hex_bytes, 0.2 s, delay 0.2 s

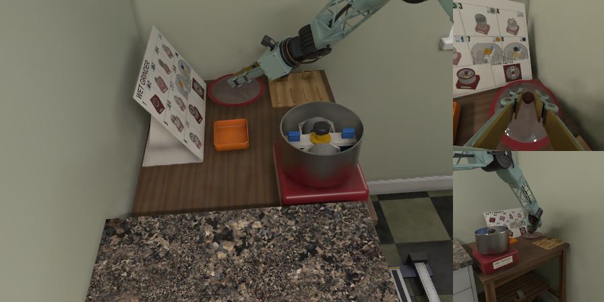R -36 774 1180, -71 58 40, 49 -1 87, 30. Camera 850, -7 69 72, 100 10 0

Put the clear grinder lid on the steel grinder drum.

9BB7D2673800800800E68
